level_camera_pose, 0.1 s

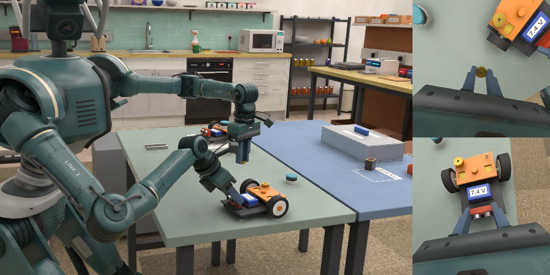R 90 482 1121, 55 77 31, 48 1 -88, 45. L 125 427 1297, 0 100 0, -70 0 -72, 22. Base. Camera 535, 1 27 96, 100 -3 0
R522620530555577531548501412045 L531607574500600500430500428022 B500500500

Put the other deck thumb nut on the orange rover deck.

R522620530555577531548501412041 L536605568500600500466500406017
